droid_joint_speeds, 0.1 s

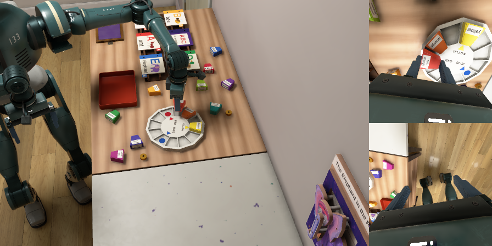R joints 104 14 -85 93 -76 98 -100, 417 2 227, 0 0 -100, 0 -100 0, 110. L joints 68 84 -74 91 -92 85 -122, 397 519 63, -1 0 -100, 78 -63 -1, 44. Torso joints 321. Base. Camera 1372 -56 1173, -58 36 -73, 53 85 0

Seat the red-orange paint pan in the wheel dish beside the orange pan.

[0.00, 0.00, 0.00, -0.01, 0.00, 0.00, 0.00, 0.00, -0.02, -0.01, -0.01, 0.02, -0.01, -0.02, 0.03, 0.63, 0.000, 0.000, 0.000, 0.00]
